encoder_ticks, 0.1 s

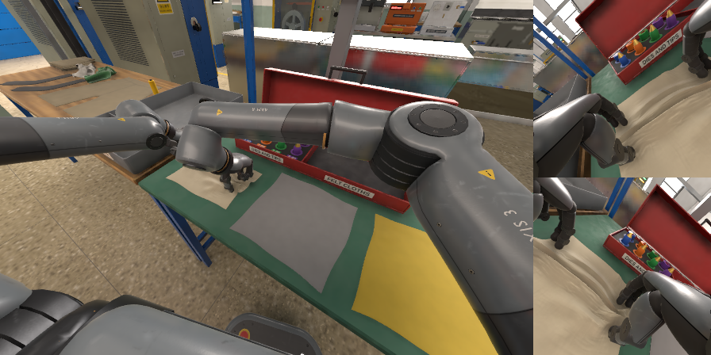R joints 105 8 -81 75 -112 92 -75, 467 199 16, 0 0 -100, 96 -29 0, 40, tips 16 17 123, 26 70 124, 6 77 124, -13 40 66. L joints -38 115 27 118 94 -32 18, 535 371 17, 1 0 -100, -96 29 -1, 42, tips 16 -20 124, 26 -74 126, 6 -84 124, -13 -41 67. Torso joints 461. Base. Head 14 46. Camera 127 19 418, 68 17 -72, 25 -97 0
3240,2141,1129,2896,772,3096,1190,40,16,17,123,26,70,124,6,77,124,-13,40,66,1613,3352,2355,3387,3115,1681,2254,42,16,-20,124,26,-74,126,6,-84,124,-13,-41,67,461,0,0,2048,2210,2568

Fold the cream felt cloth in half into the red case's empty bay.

3238,2139,1126,2896,770,3095,1191,0,20,57,110,25,52,119,6,57,118,-13,40,63,1609,3356,2352,3386,3120,1682,2251,4,19,-47,115,24,-55,121,6,-62,120,-13,-41,64,461,0,0,2048,2211,2568
